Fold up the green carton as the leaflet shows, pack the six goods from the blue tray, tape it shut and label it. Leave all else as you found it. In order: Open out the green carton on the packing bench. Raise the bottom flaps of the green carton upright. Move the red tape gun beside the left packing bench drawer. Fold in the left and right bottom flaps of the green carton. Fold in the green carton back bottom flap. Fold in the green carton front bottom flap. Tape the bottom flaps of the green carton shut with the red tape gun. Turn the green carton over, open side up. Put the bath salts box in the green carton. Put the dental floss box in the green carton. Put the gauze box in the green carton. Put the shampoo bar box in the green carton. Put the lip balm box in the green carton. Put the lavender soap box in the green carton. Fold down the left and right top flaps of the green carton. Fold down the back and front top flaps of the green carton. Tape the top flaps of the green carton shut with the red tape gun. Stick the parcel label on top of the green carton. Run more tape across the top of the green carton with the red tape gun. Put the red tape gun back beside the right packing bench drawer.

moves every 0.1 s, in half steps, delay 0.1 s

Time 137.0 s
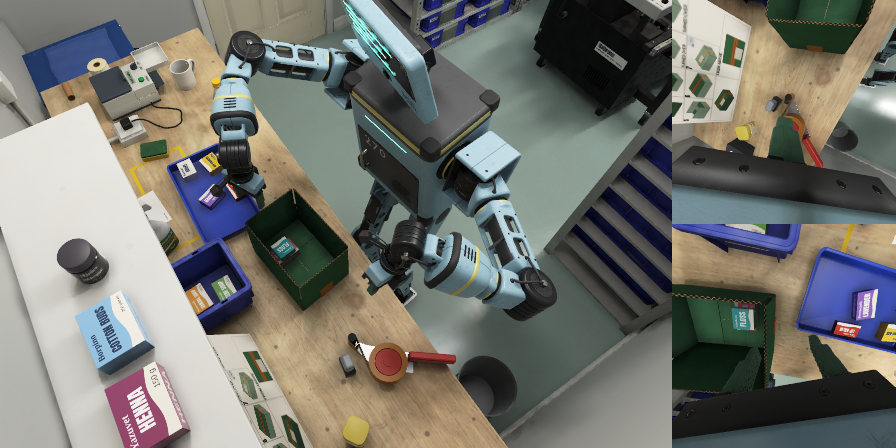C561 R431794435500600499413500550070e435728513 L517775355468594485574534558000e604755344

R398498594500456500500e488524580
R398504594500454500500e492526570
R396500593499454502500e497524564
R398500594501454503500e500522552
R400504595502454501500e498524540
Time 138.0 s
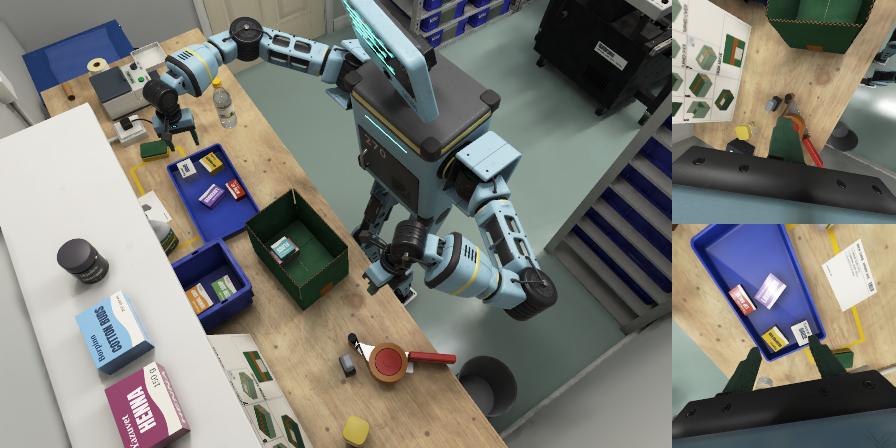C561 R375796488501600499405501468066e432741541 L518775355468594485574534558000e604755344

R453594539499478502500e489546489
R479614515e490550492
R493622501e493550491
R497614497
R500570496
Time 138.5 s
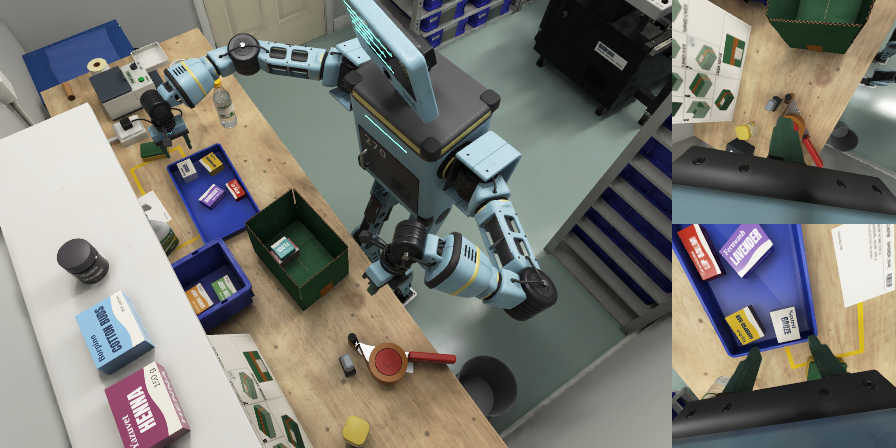C561 R364822499501600500412500452066e429753538 L518775355468594485574534558000e604755344

R501524498
hold
hold
hold
hold
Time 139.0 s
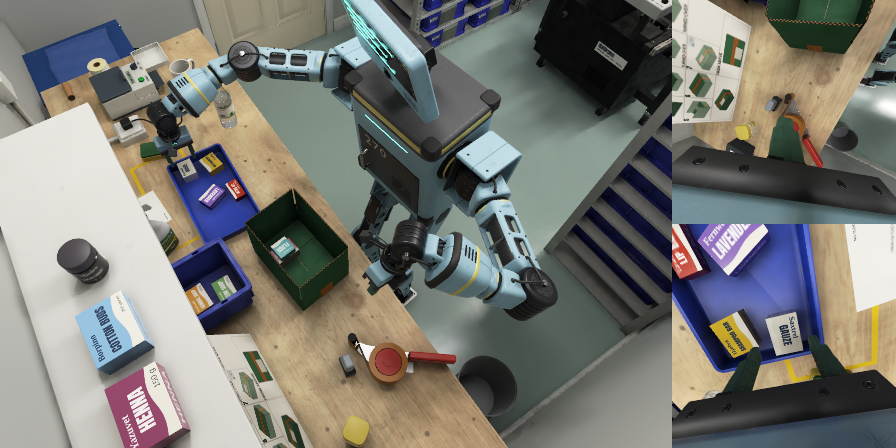C561 R364831498500600500412500452066e429757537 L518775355468594485574534558000e604754344

hold
R500500500
hold
hold
R500534500500498500504
R501566503
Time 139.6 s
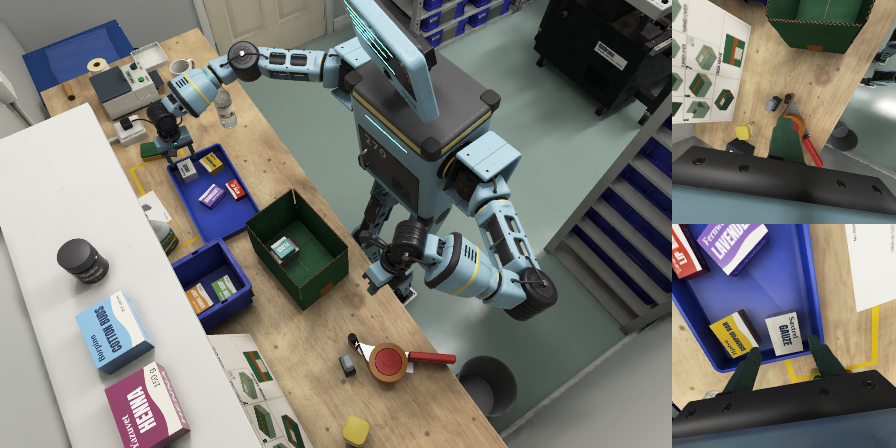C561 R364831498500600499412499452066e429757537 L518775355468594485574534558000e604754344

R501574503
R498560499500500500497
R498538499
R500518500500500500470
R500506500
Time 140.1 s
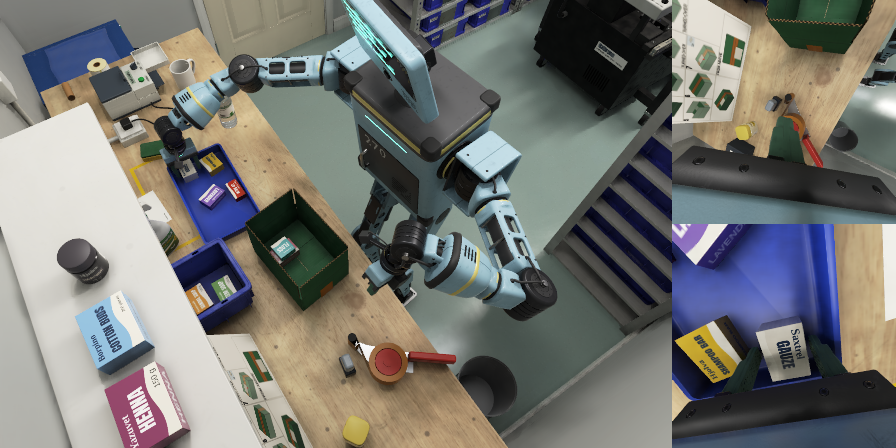C561 R364847499500600500413500452060e429766533 L518775355468594485574534558000e604755344

hold
hold
R500494500
R500458500e501468513
R500414500
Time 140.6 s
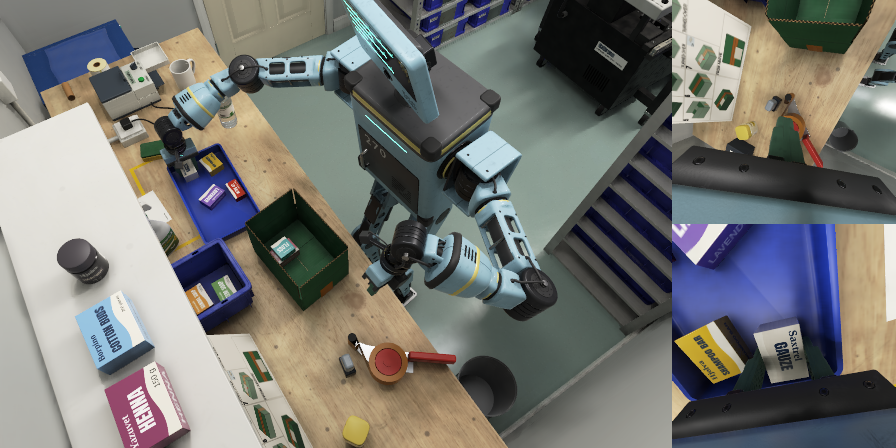C561 R364846499500600500413500451048e429766533 L518775355468594486574534558000e604755344

R502386501
R504376502
R502374501e507442514
R505376498e508442508
R523384481e510446508
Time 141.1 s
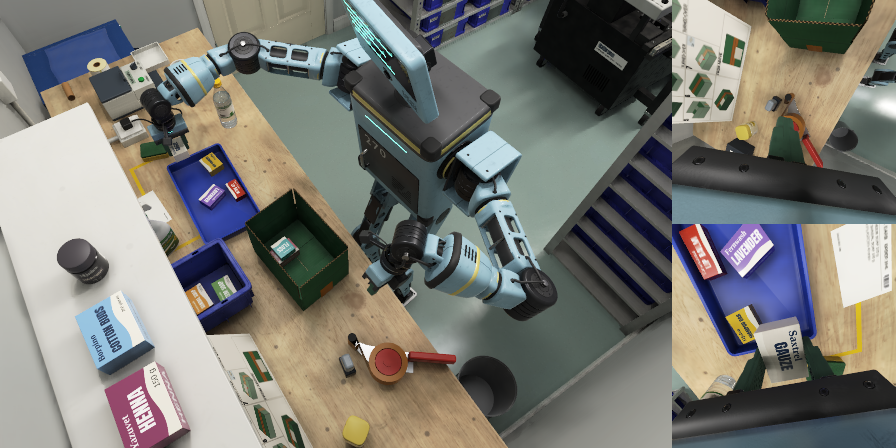C561 R364814499500600499412500452048e430751539 L518775355468594485574534558000e604755344

R544398462502498501500
R572436437502496501500
R590472418500496500500
R600492412501494498500e504482495
R601496408e501480481
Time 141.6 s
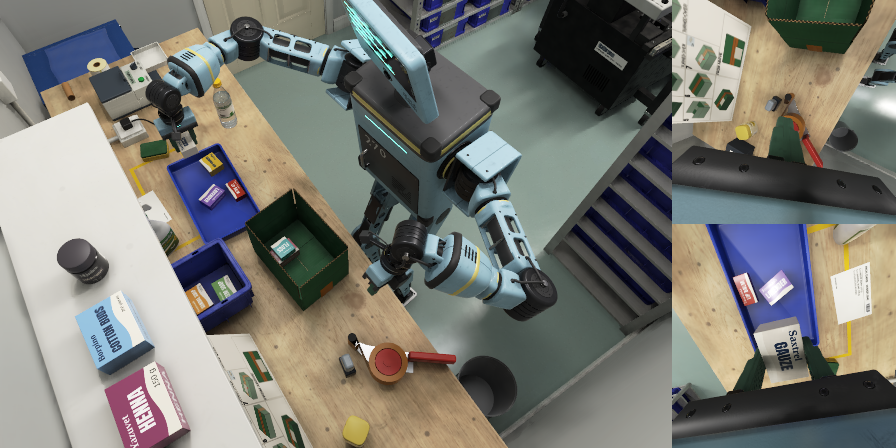C561 R381795483499600500414499449048e432741542 L518775355468594485574534558000e604755344

R602498406499496497500e499482471
R601502408501494498500e497484460
R601498408500494500500e499480450
R601498408498496499500e500480442
R600500410498496499500e502482434
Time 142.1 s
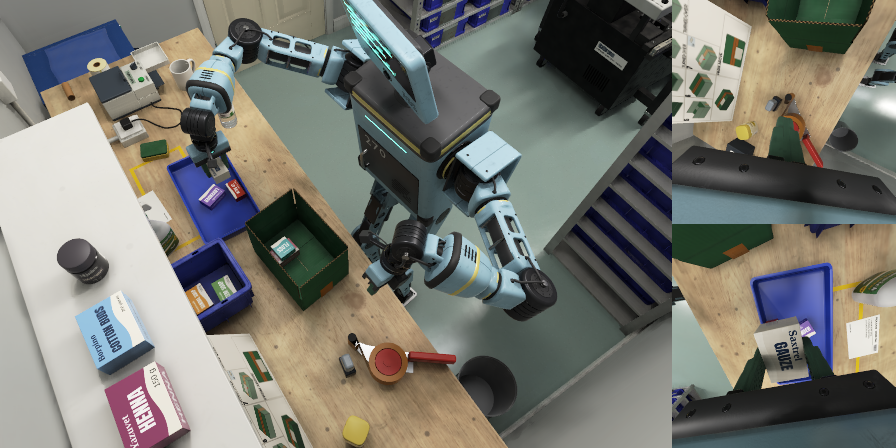C561 R409794458499600500416499445048e432735533 L518775355468594485574535558000e604755344

R600500410500494500500e505484426
R599500407500494500500e509486417
R601502408501496498500e515486411
R600504410501496498500e521488407
R599500409498494499500e528488406
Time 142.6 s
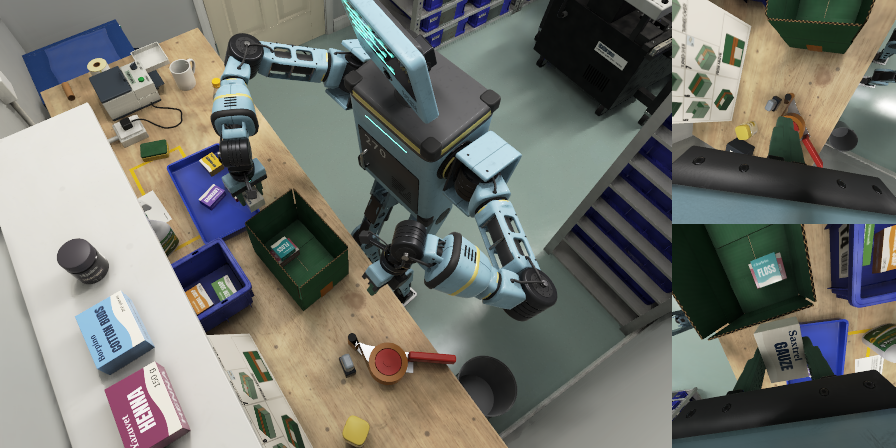C561 R437795432500600501419500442048e434731512 L518775355468594485574534558000e604755344

R599504409e534494402
R599502407500496500500e542496400
R599502409500494500500e550500400
R599504409500494500500e558506403
R599500407497496501500e568506405
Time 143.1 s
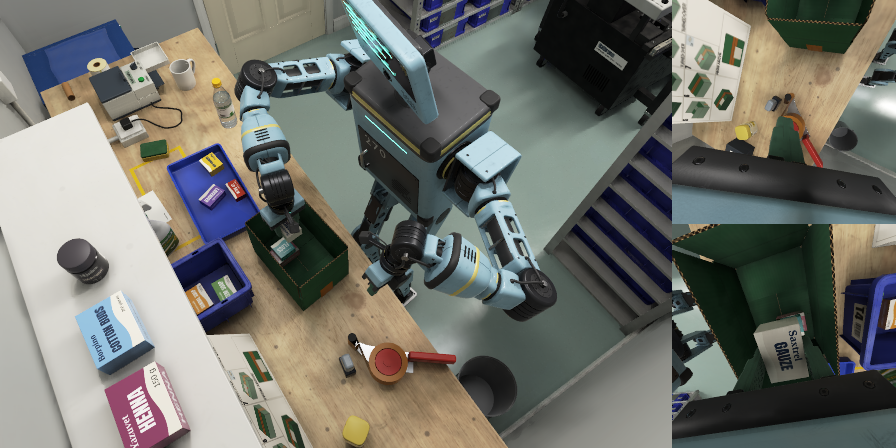C561 R465795407500600501422501438048e445729484 L518775355468594485574534558000e604755344

R594504416497496501500e569514412
R559502447e546510448
Re518502484
hold
hold
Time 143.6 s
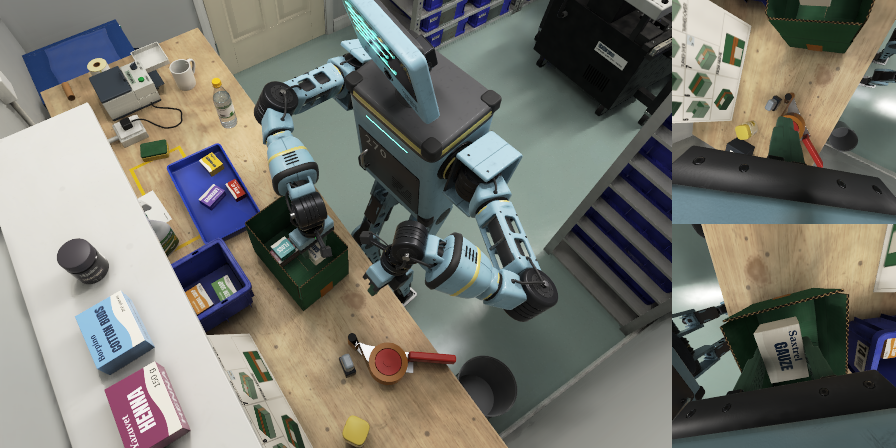C561 R481796392500600500423499436048e459731466 L518775355468594485574534558000e604754344

hold
R501500498
R501498498
R501498498
hold
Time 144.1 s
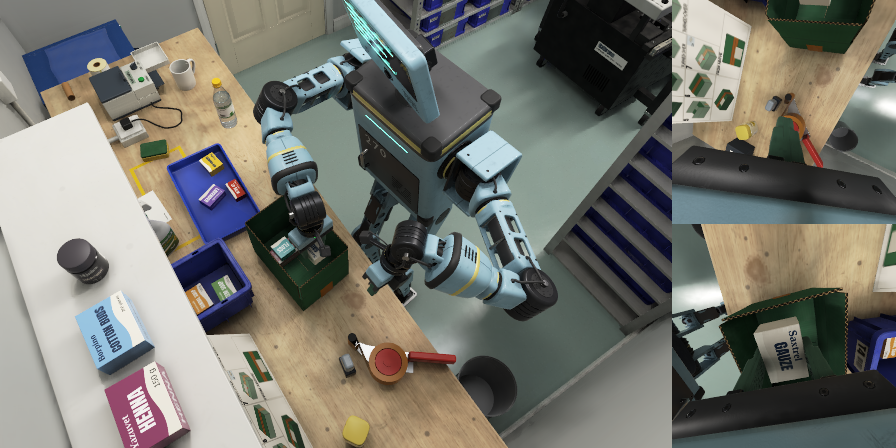C561 R481796392500600500423499436048e459731467 L518775355468594485574534558000e604754344

hold
hold
R497548501
R497594501500502500500e489544489
R497612501e491552485
R498602499e495550487
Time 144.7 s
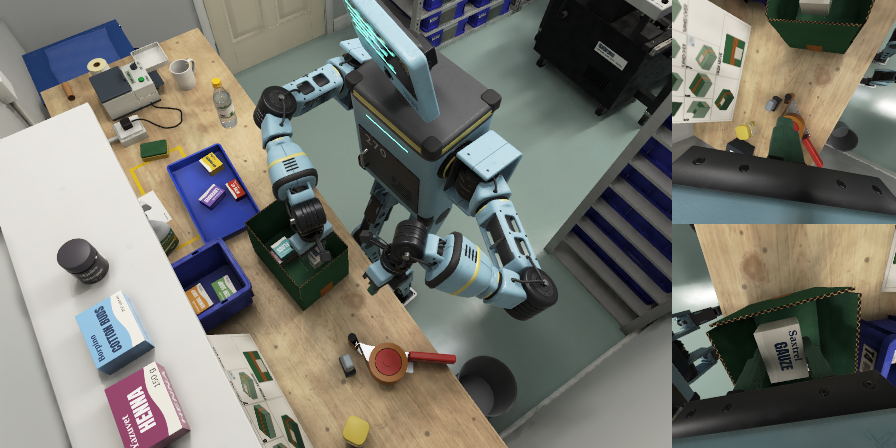C561 R480806393500600500423500436048e458736465 L518775355468594485574534558000e604754344

R500602500500500500500e497554486
R498600499e500556485
R498598499e504556486
R498592499e507554488
R500574500e506544492
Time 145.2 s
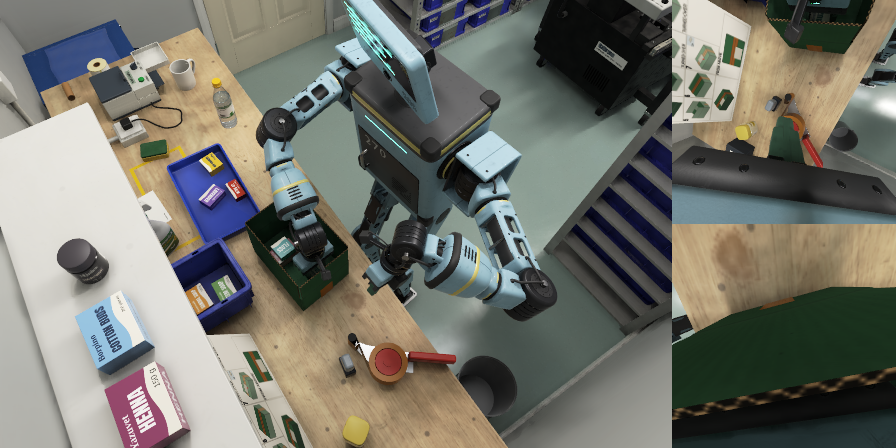C561 R480834393500600500423500437048e457751461 L518775355468594485574534558000e604755344

R500552500e505532493
R500528500e503516497
R500512500500500500514
R500508500
hold
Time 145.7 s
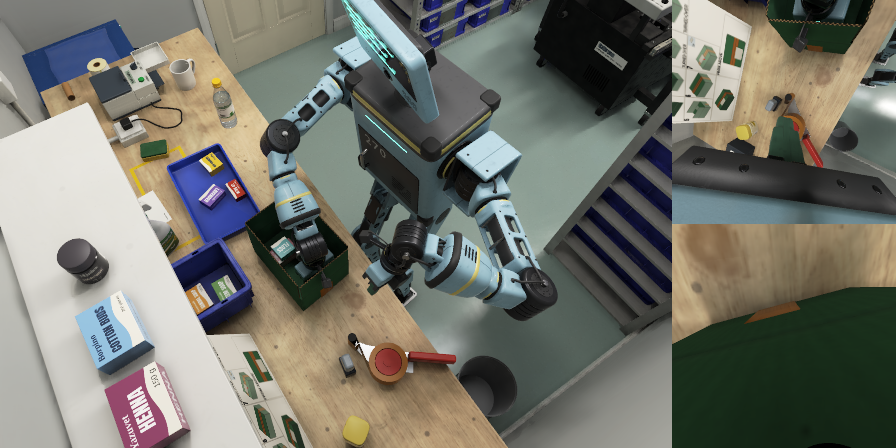C561 R480846392500600500423500436049e459759460 L518775355468593485574535558000e604754344

hold
R500488500
R502442501
R500392500e489432515
R500368500e492418518
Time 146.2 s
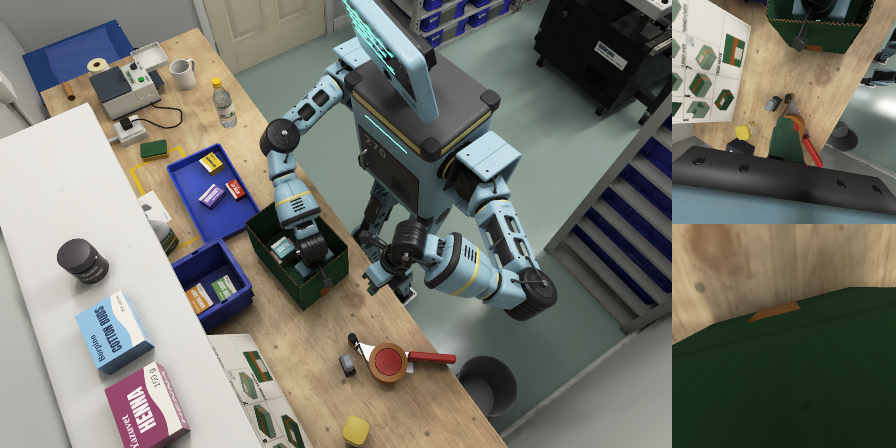C561 R480842392500600500423500437062e458756460 L518775355468594486574534558000e604755344

R502368501500498500500e497424518
R502368501e503430519
R498372506e502434520
R476394531e483444541
R450428562503500499504e458458565
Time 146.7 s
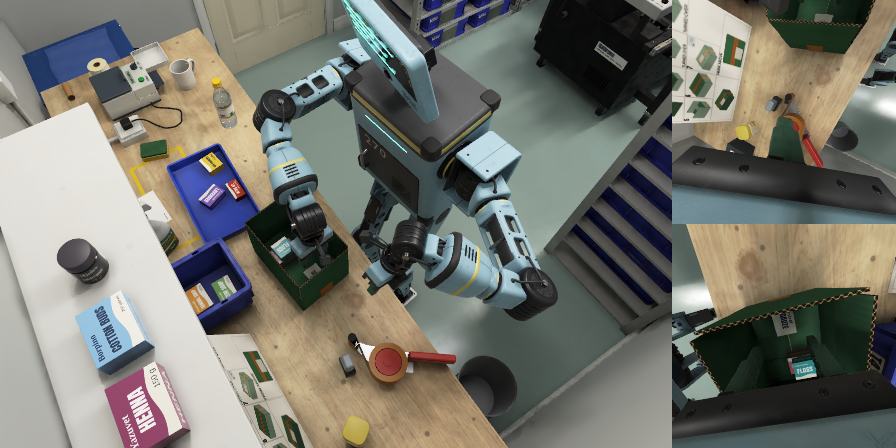C561 R480805393499600499423499436062e457735466 L518775355468593485574535558000e604754344

R424458588e441468590
R411490604e430486605
R409496609500498500500e435492614
R409498609e444500618
R409496609e456502620
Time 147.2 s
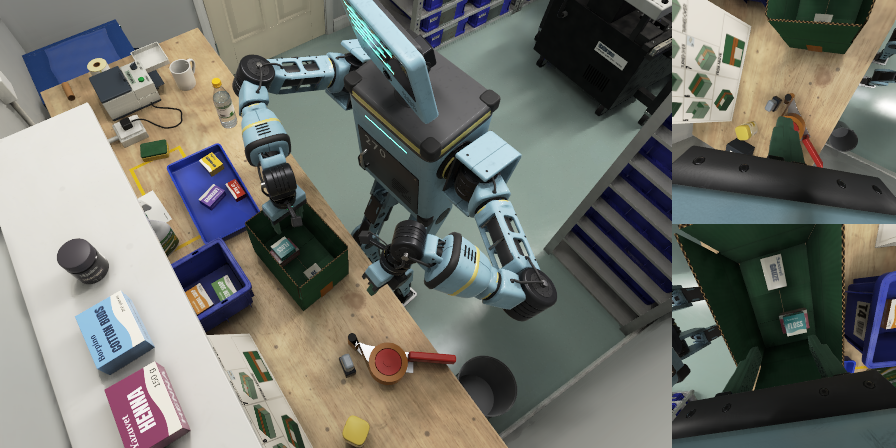C561 R460795416500600499424500436066e442728491 L518775355468594486574534558000e604755344

R409500609e466510618
R409500609e474514615
R410498608e484516612
R410502608e491522609
R410498606500500500500e500524604
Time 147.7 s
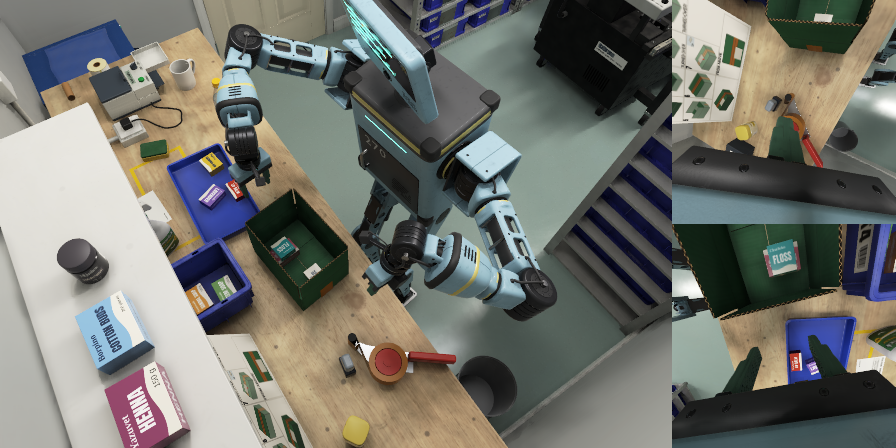C561 R435795446500600500424500435066e433731524 L518775355468594486574534558000e604755343

R410504608e505528597
R408506607e510528586
R409504605e513530579
R409502605500498500500e515526569
R408504607e517522559
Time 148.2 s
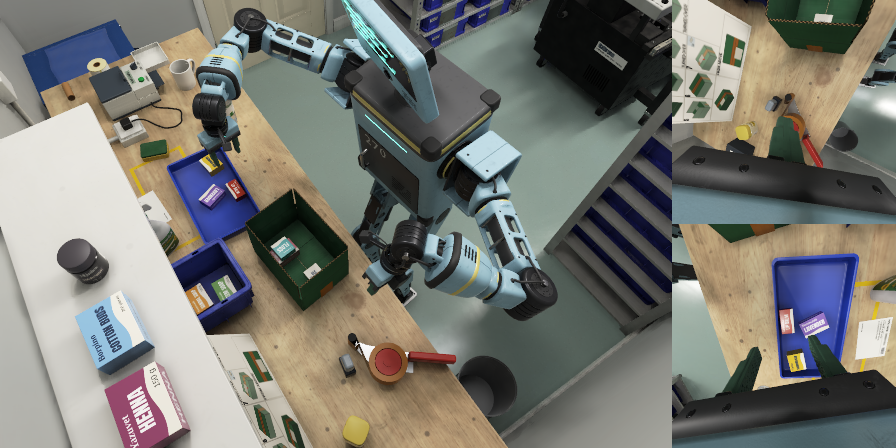C561 R410795476500600499424499435066e435739550 L518775355468593485574535558000e604754344

R411508604
R418532594
R431566577
R457594547
R480614518e496528500
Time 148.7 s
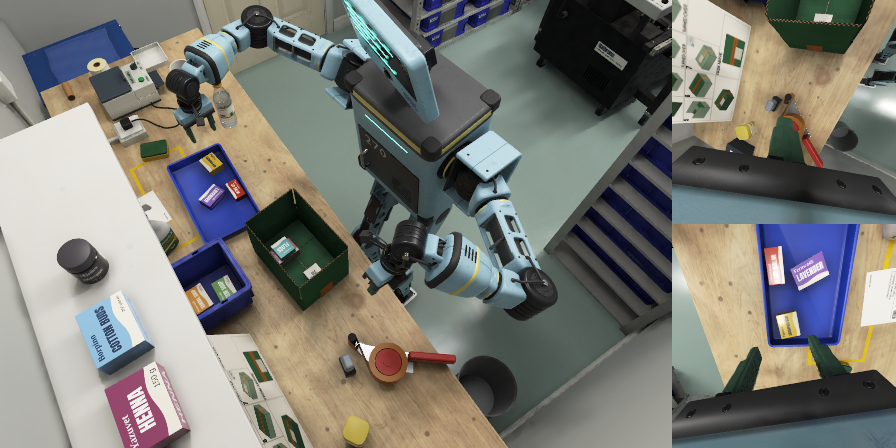C561 R387803503501600500424500435066e438746561 L518775355468594485574534558000e604755344

R493622501e491526490
R499614497e492528488
R502570496
R501524498
hold
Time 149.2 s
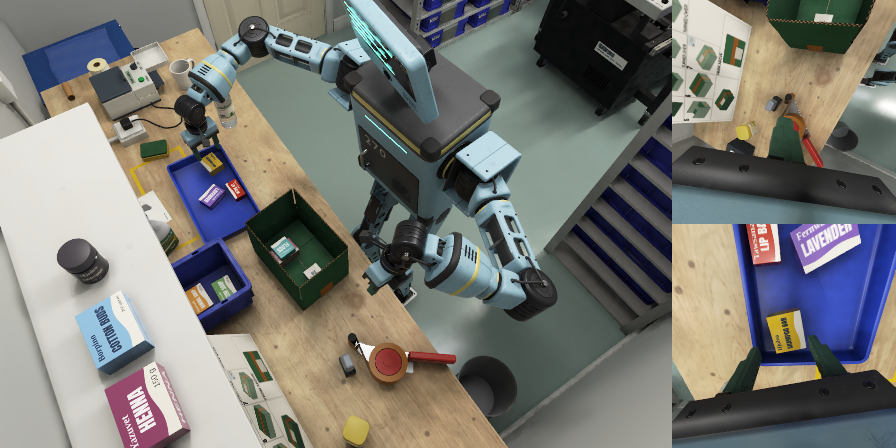C561 R385831506500600501424500434066e436754559 L518775355468594485574534558000e604754344

hold
hold
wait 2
R499500502
hold
hold
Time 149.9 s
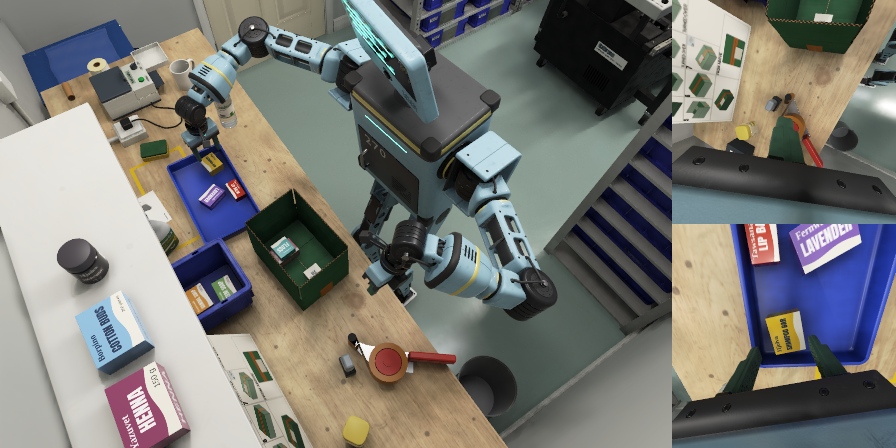C561 R385831506500600500424500434066e436754560 L518775355468594485574534558000e604755344

hold
R498534499498500499503
R494566498
R494572500500498500500
R498558499
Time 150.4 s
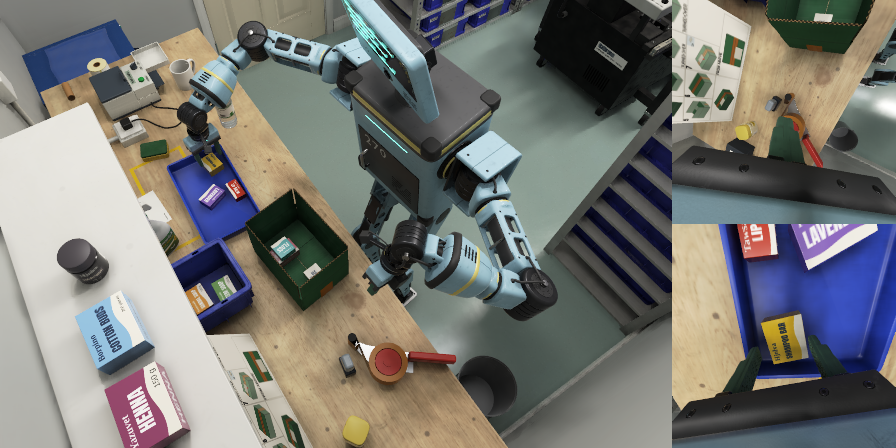C561 R384840506500600500425500434066e435756558 L518775355468594485574534558000e604755344

R500538500500500500503
R500518500500500500475
hold
hold
hold
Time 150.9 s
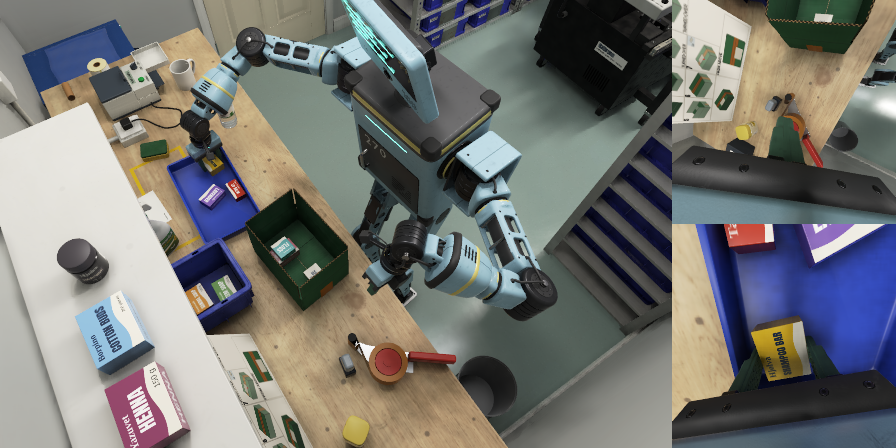C561 R384847506500600500425500434055e434760555 L518775355468594485574534558000e604754344

R500494500
R502456501e504478510
R500412500
R500382500
R502372501
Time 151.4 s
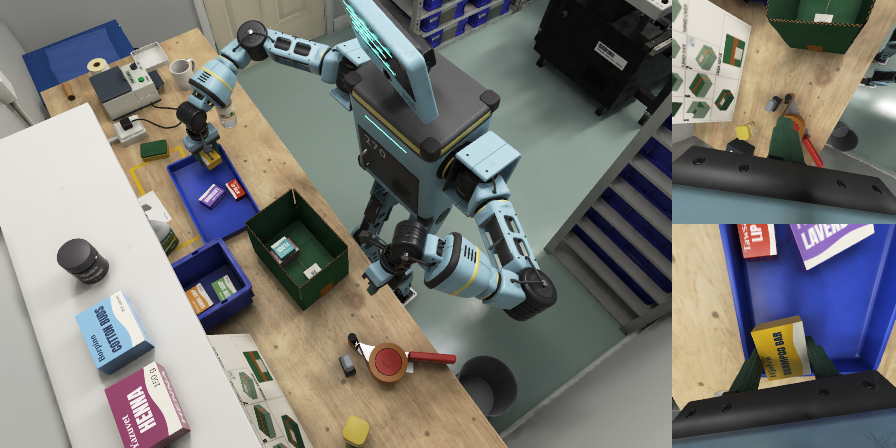C561 R384834506500600500425500434055e435756558 L518775355468594485574534558000e604755344

R503370499e513462516
R507372494e508460506
R524382473e504462495
R545402449e500462485
R567440422502500501500
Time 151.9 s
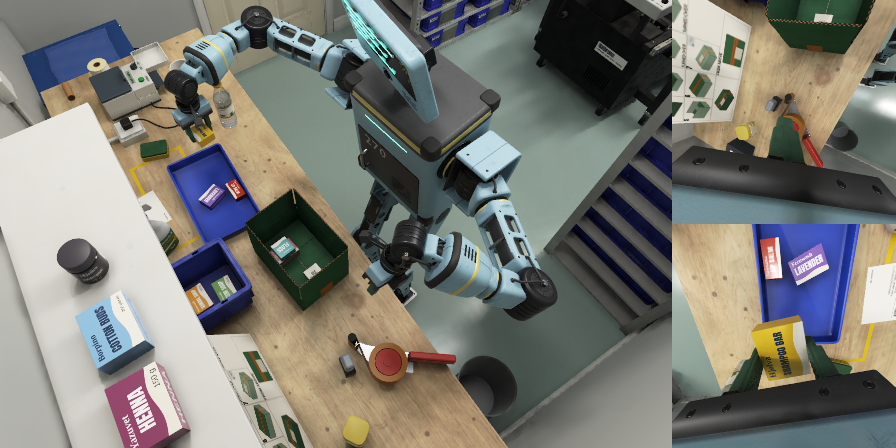C561 R387801502500600499425499434055e438746561 L518775355468594485574534558000e604754344

R584476403
R591492395
R592496393e485472442
R590498392501502498500e486468429
R590496392e487470421
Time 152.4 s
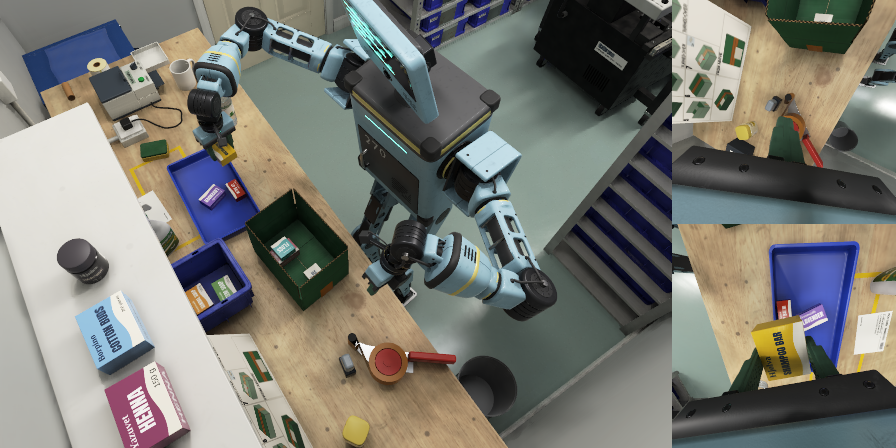C561 R411795474499600500425500434055e435739550 L518775355468594485574534558000e604755344

R592496393e490472414
R591500395498502499500e495474407
R590500394e501478399
R588498394e509478391
R590502392500500500500e515484385
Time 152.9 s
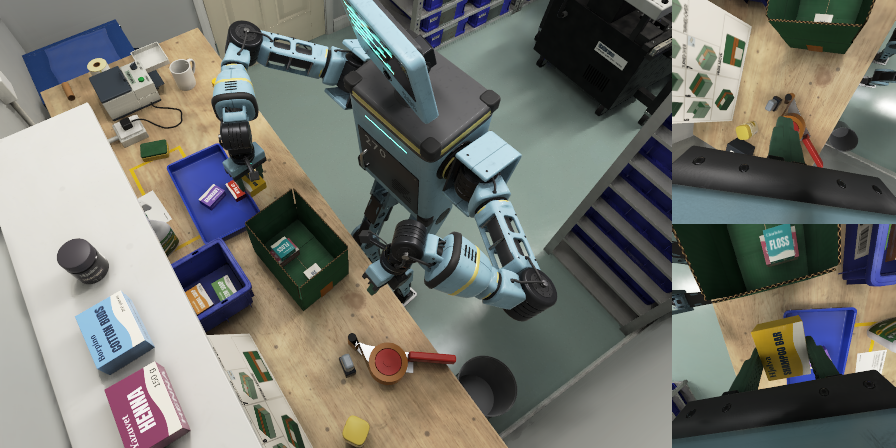C561 R436794445500600500424500435055e433731525 L518775355468594485574535558000e604755344

R590502394e524488384
R590502394e534490386
R590504394498502499500e543496386
R590502394e552502385
R590502392e562506387
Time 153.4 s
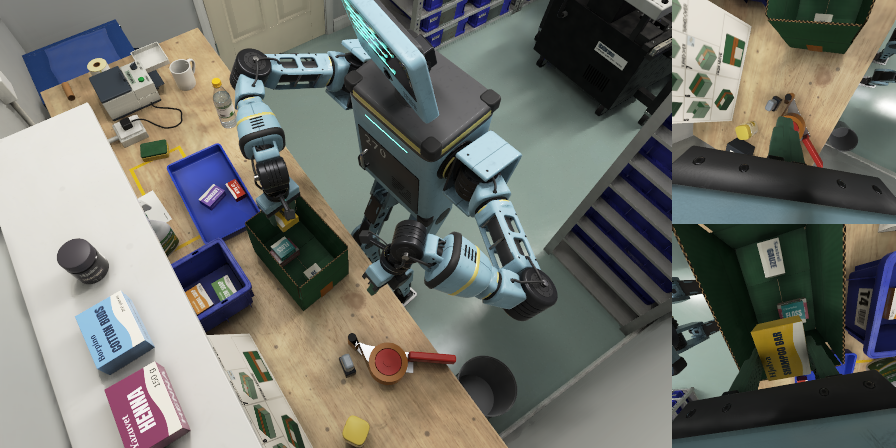C561 R461795416500600500423500436055e441728493 L518775355468594485574534558000e604754344

R590504392e570512390
R583502400e574516401
R551502439
R515498480
R496498500
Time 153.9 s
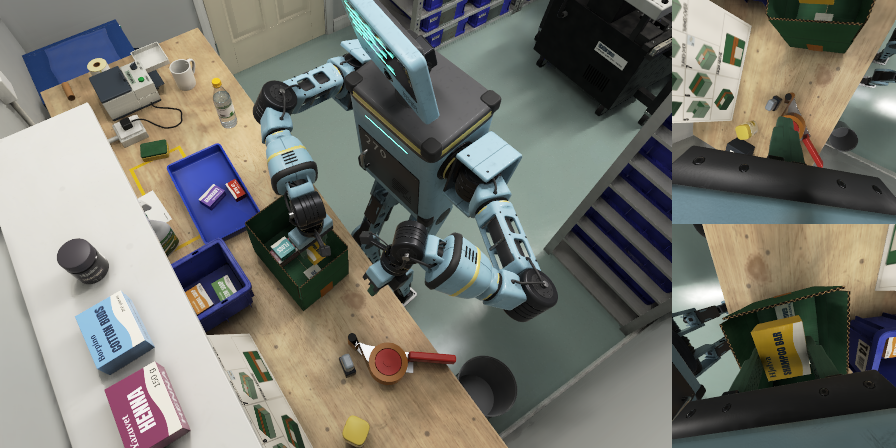C561 R481796393500600500423500436055e458731467 L518775354468594485574534558000e604755344

R495498502500502500500
hold
hold
R498548499
R496598500e489544489
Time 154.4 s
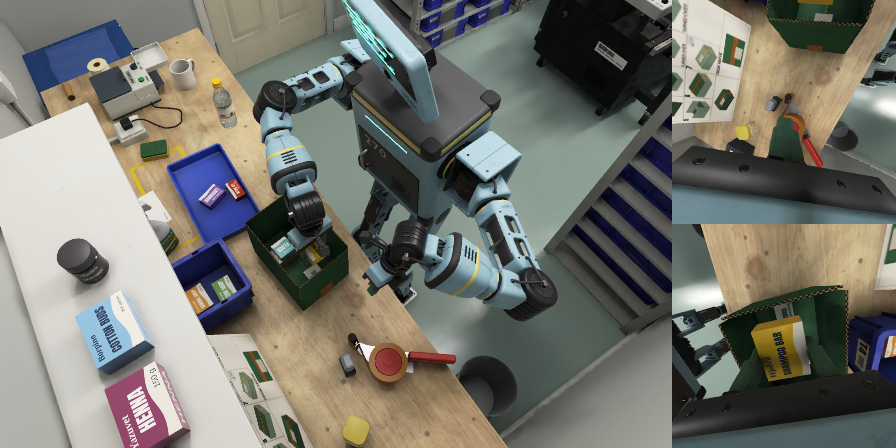C561 R480796393500600500423500437055e458731467 L518775355468594485574534558000e604755344

R497618503e490554487
R498610499e495554487
R501606498e499556487
R500606500e500560485
R500582500e502546490
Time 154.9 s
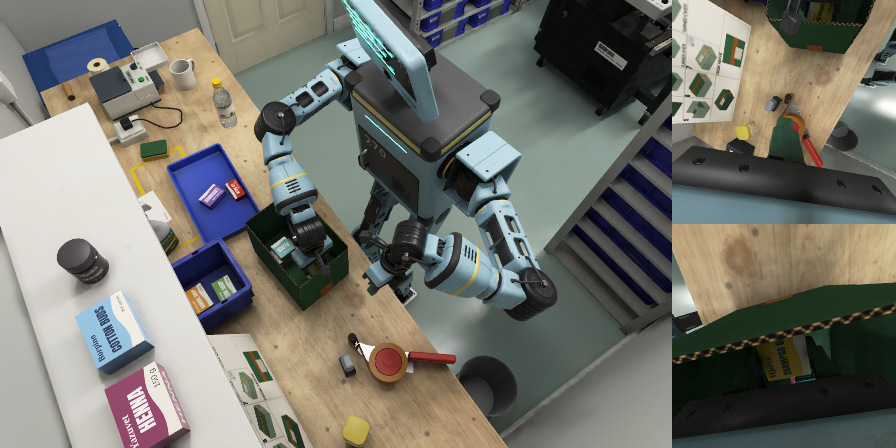C561 R480828393500600500423500437055e457745463 L518775355468594485574534558000e604755344

R499556502
R498528499
R500516500500500500514
hold
hold
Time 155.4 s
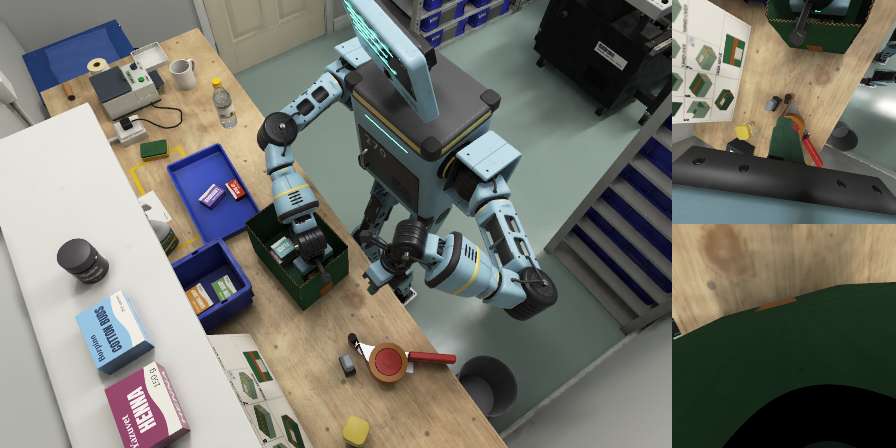C561 R480839393500600500423500436069e457754462 L518775355468594485574534558000e604754344

hold
R499490502
R501442503
R500392500e496434516
R501368498e501422518
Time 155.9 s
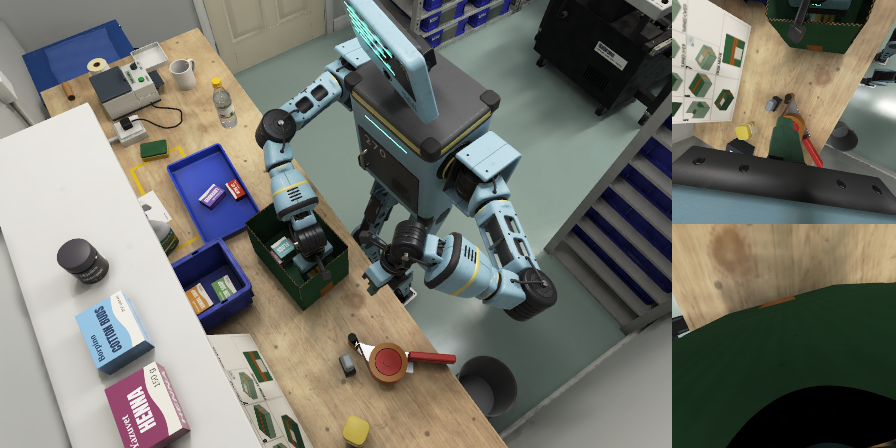C561 R480830393500600500423500437069e457751462 L518775355468594485574534558000e604755344

R501368503500500500505e503428519
R493372512500506500500e497432527
R480384526500514500504e491436537
R449428561503534499500e464450565
R420470592500552500508e441464595
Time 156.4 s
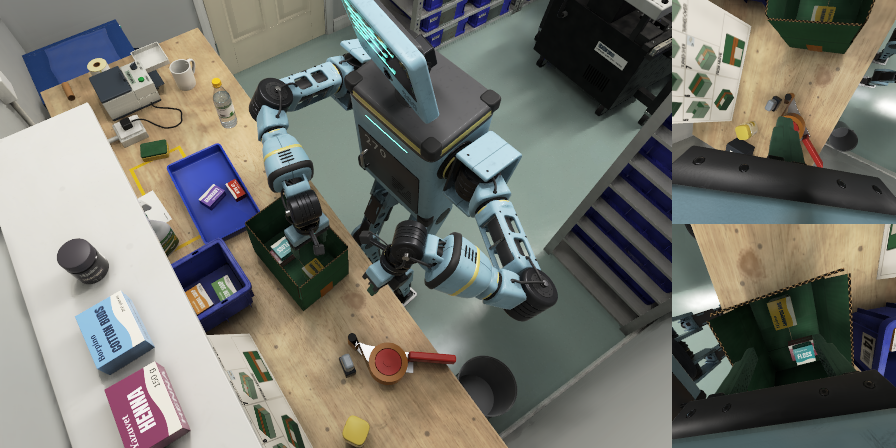C561 R477797397500600499418499443078e456731470 L518775355468594486574534558000e604755344

R407496609500560500500e435476609
R408496611500562500507e446478614
R411498610501564498500e454486615
R409496609501562498500e465490615
R409500609503562499500e472498614
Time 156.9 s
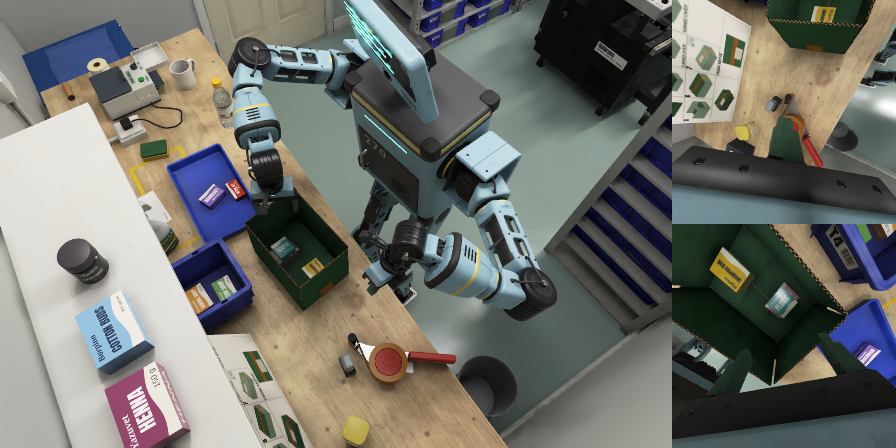C561 R452794427500600499400500498093e441724499 L518775355468594486574534558000e604755344

R407502609502562501500e481502613
R407506609502562501500e487510609
R410502608500562500505e495512606
R410506608501562498500e494530602
R411512604501560498497e495546595
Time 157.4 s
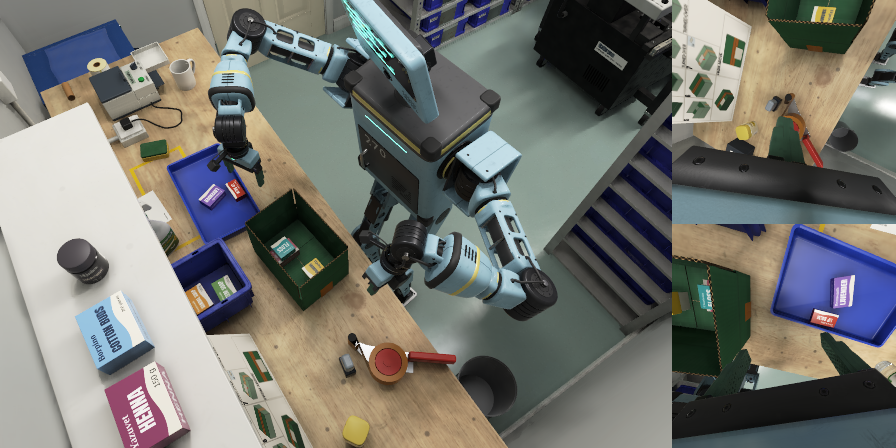C561 R426795457500600499416500554098e436725530 L518775355468594486574534558000e604755344

R418534594502554501500e497552579
R430562579502546501500e496560561
R456594549502528501500e491556531
R481616520502512501500e487556505
R495622502e485558494
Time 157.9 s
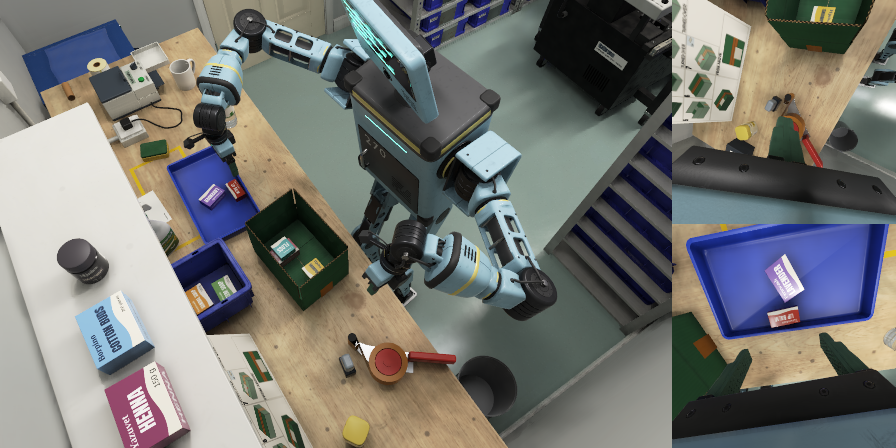C561 R409812477501600500444500583095e434740549 L518775355468594486574534558000e604755344

R499612497499500502500e488550488
R502572501e493528491
R500522500
hold
hold
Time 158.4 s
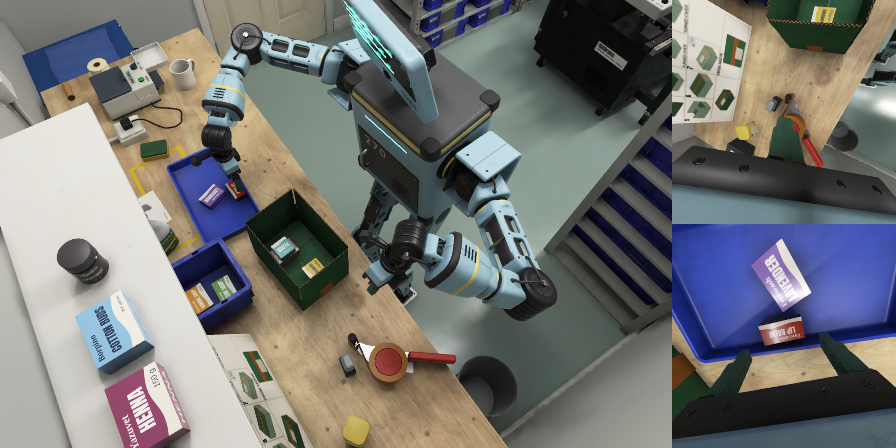C561 R408831478500600500444500583095e432749547 L518775355468594485574535558000e604754344

R500534496500498500500
R500566494500496500500
R500572496500496500500
R498558499
R500538500
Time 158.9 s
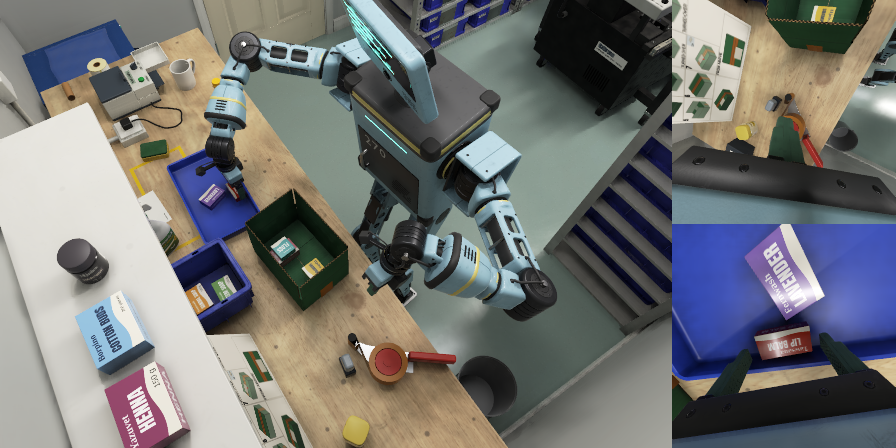C561 R408843477500600500442500582095e430754544 L518775355468594485574534558000e604755344

R500518500500500500468
hold
R500502500
hold
R502494501e502490501
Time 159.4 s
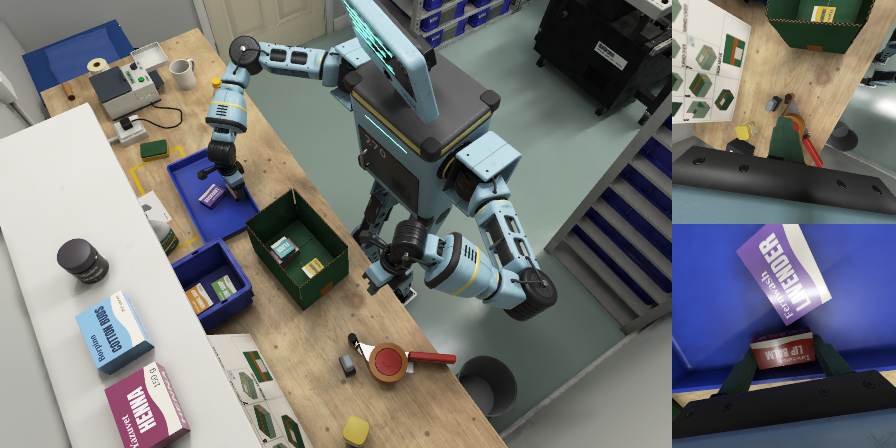C561 R408847477500600500442500582074e430757542 L518775355468594485574534558000e604755344

R502458501e504476510
R500416500e508464523
R502394501e510460528
R502382501e512458524
R500376500e513458521
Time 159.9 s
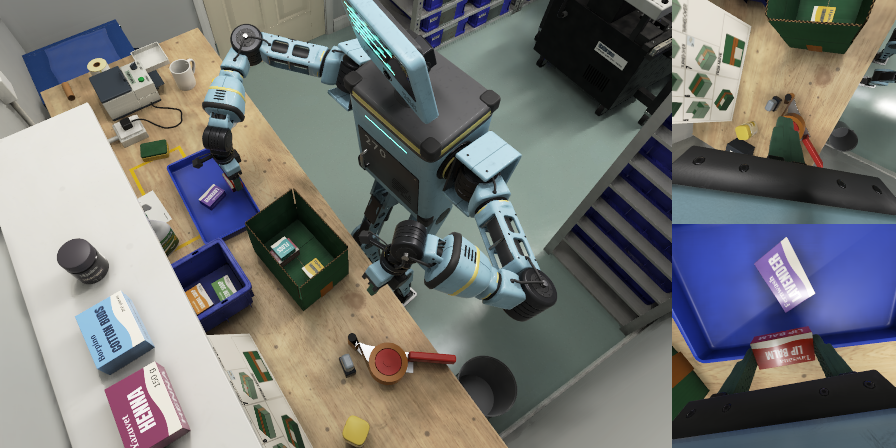C561 R409825477500600500442500582074e432748548 L518775355468594485574534558000e604755344

R503376497500498500500e512458512
R515384485500488500500e509458499
R532398466500474500500e503460477
R555430436503456499500e497464451
R574460412502442501500e493466428
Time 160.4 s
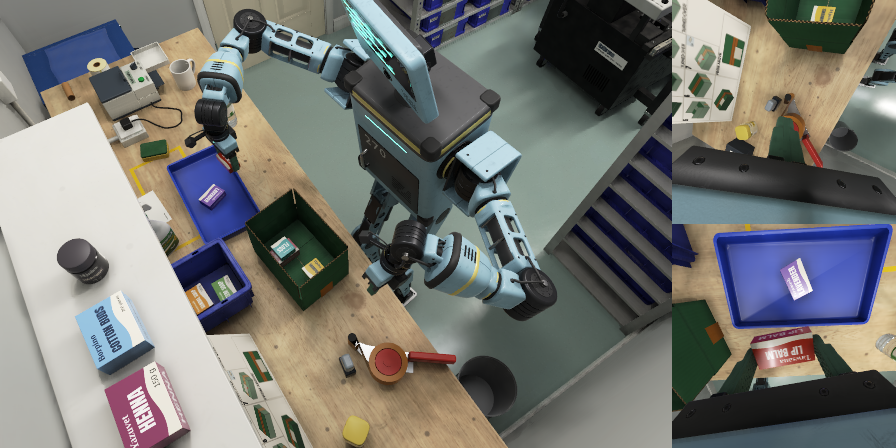C561 R413798471500600499432500573074e434739548 L518775355468594485574534558000e604755344

R582486402500436500500e492474414
R585496401500434500500e495482409
R585496401500432500500e499486404
R585496401500432500500e506490398
R585502401500434500500e511496396
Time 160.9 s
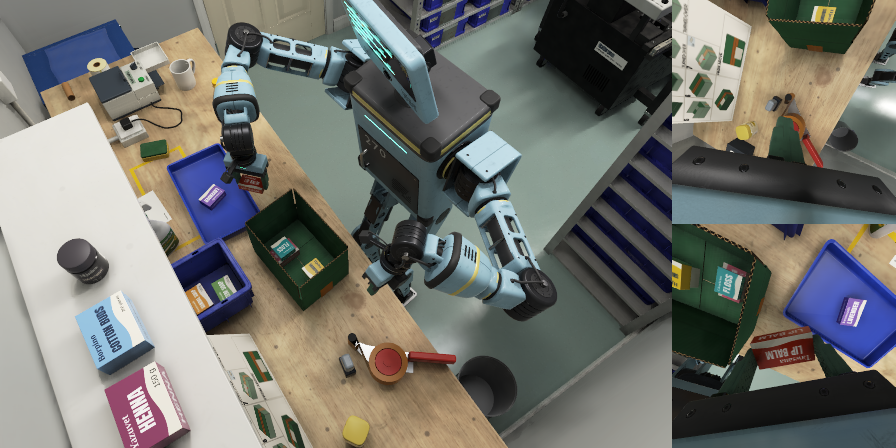C561 R437794444499600500402499519074e433732524 L518775355468594485574534558000e604755344

R585502399498434499500e519498393
R585506401499434497500e526504392
R585504401500434500500e535508391
R585502399500432500500e543510392
R580506408500438500500e546514400
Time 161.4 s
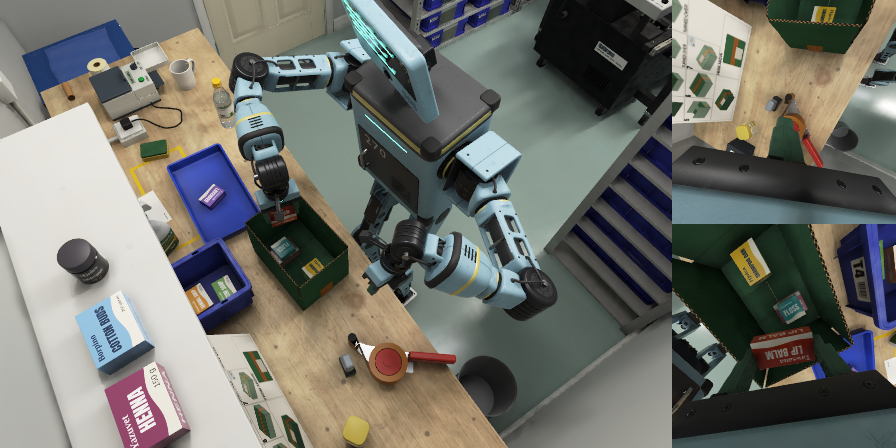C561 R460795417500600501410500456074e439732494 L518775355468594485574535558000e604754344

R548504442498462499500e531510441
R515498480
hold
R496502505500500500500
hold
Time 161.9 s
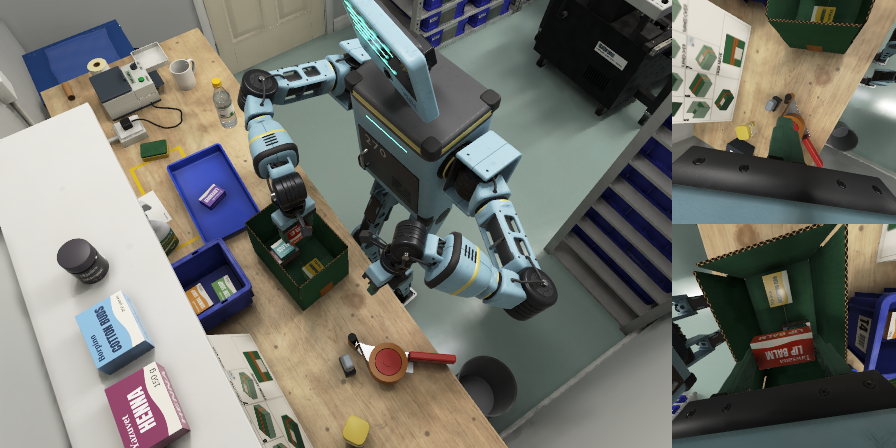C561 R469796407500600500423500437074e446734480 L518775355468594485574534558000e604754344

hold
R499546502
R497594501
R497612501e489554489
R498604499e494548489
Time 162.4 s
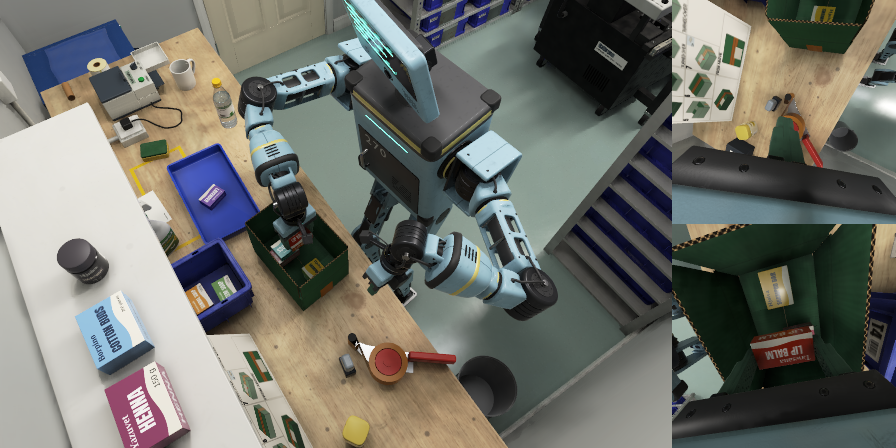C561 R469809407500600500423500436074e444739479 L518775355468594485574534558000e604755344

R500602500e496550488
R500602500e499554487
R498598499e503554488
R498594499e505554489
R500574500e506542492
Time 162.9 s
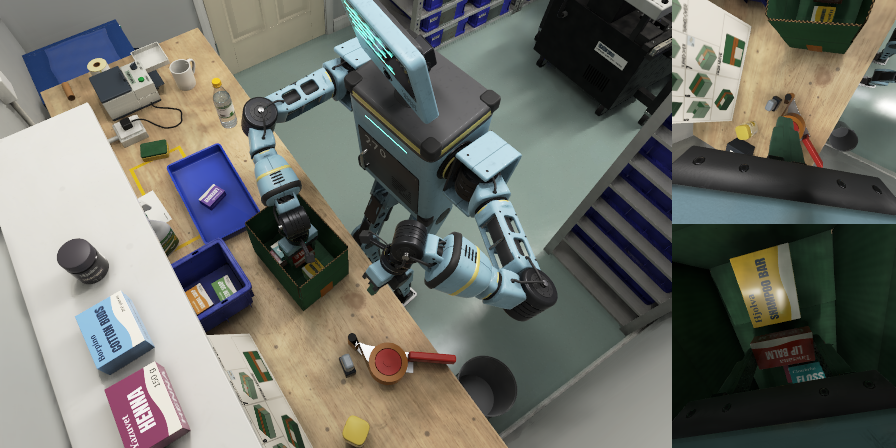C561 R468837407500600500423500436074e444754476 L518775355468594485574535558000e604755344

R502552501e503530493
R499526497
R500516500500502500514
hold
hold
